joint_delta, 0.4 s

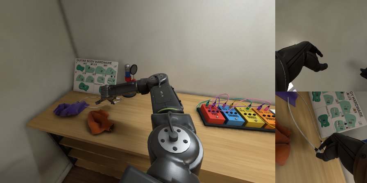R joints 80 74 -98 88 42 -67 70, 513 -553 63, -14 -24 -96, 73 -68 6, 2, tips 12 28 104, 14 48 105, 5 37 55, -8 34 50, -17 33 45. L joints 34 63 -50 134 -16 -56 79, 536 198 210, 76 -7 -64, -64 6 -77, 15, tips 13 -20 104, 13 -59 105, 6 -37 62, -9 -34 55, -18 -33 50. Torso joints 688. Base. Head -64 34. Camera 91 -81 577, 35 -74 -57, -90 -43 0

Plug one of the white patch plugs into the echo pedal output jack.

R500522504547495512477498t504520492i503481491m500501498r500501498l500501499 L500500500500500500500499t500500500i500500500m500500500r500500500l501500499 B500500500
